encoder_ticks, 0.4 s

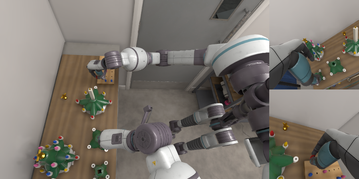R joints 41 35 -17 108 13 -99 51, 710 -369 134, 1 0 -100, 82 -57 1, 0, tips 21 44 153, 24 72 155, 9 55 79. L joints 117 47 -96 124 63 -78 77, 622 83 335, 0 0 -100, -100 9 0, 35, tips 22 -20 153, 22 -96 154, 8 -55 93. Torso joints 540. Base. Camera 614 178 995, -14 -44 -88, -99 12 10
2509,2451,1858,3277,2199,924,2629,0,21,44,153,24,72,155,9,55,79,3375,2579,951,3464,2767,1165,2922,35,22,-20,153,22,-96,154,8,-55,93,540,0,0,2048

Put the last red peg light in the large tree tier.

2525,2404,1816,3253,2155,924,2649,0,23,55,150,26,61,151,9,55,79,3375,2579,951,3464,2767,1165,2923,35,21,-19,153,22,-96,154,8,-55,93,540,0,0,2048
